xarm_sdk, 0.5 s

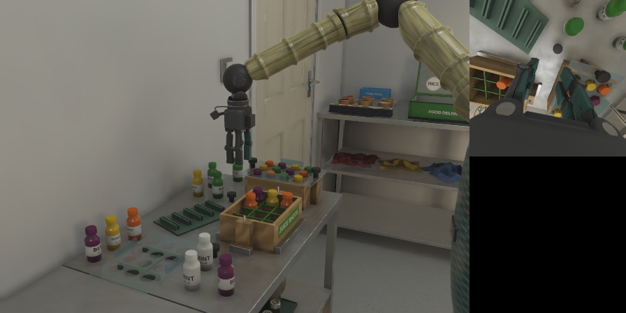R 754 -401 984, -1 1 -100, -14 -99 -1, 43. Base. Camera 316 845 1399, 33 -90 -30, -94 -34 -1
arm.set_servo_cartesian([754.2, -401.3, 984.1, -179.4, 0.8, -8.0])
arm.set_gripper_position(327)
base.move(0.0, 0.0, 0.0)

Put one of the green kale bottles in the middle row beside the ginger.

arm.set_servo_cartesian([843.5, -445.8, 953.7, -179.7, 0.3, -8.1])
